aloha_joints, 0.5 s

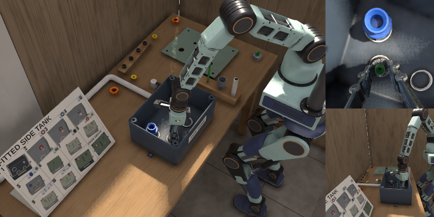R joints -53 53 -6 107 12 16 3, 366 356 51, 8 5 -100, 57 -82 0, 34. Torso joints 337. Base. Camera -113 1114 1324, 36 -52 -78, -82 -57 -1
[-0.918, 0.919, -0.108, 1.860, 0.213, 0.278, 0.047, 0.25, 0.337, 0.000, 0.000, 0.000]

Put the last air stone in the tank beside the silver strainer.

[-0.923, 0.760, -0.136, 1.950, 0.197, 0.349, 0.053, 0.25, 0.337, 0.000, 0.000, 0.000]
